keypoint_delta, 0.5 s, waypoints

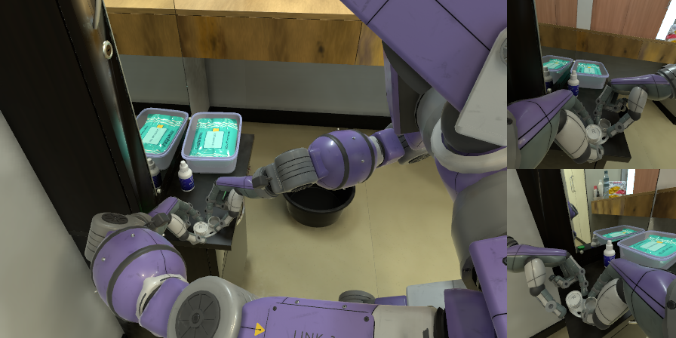R -98 644 535, -48 79 -38, -63 0 78, 10, tips 16 29 124, 15 63 125, 6 45 63, -10 43 55. L -126 643 513, 64 76 12, 18 0 -98, 22, tips 15 -21 124, 15 -72 125, 6 -44 74, -10 -40 66. Camera 661, -1 68 73, 100 2 0

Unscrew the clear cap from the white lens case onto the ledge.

R500500500494500508507500492t502512497i501490497m500500500r500500500 L500499504494502514504502470t501486498i501512498m500500497r500500498
